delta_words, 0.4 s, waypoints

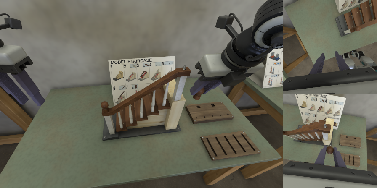R 196 285 323, -6 91 42, 99 0 14, 29. L -343 282 274, 0 100 0, 100 0 -10, 45. Base. Head 6 43. Camera 1359, 0 68 73, 100 0 0

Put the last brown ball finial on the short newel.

R left 30 up 91 away 53 cw 1 close 29 L right 0 E500501
